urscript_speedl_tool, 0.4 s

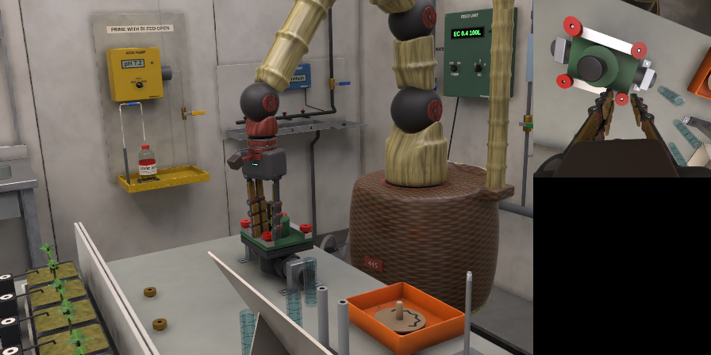R -17 378 1130, 1 100 1, 74 0 -68, 34. Camera 513, -1 23 97, 100 5 0

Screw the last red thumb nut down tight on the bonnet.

speedl(in_tool([0.001, 0.000, 0.000, 0.01, -0.02, -2.20]), a=5)
rq_move(189)
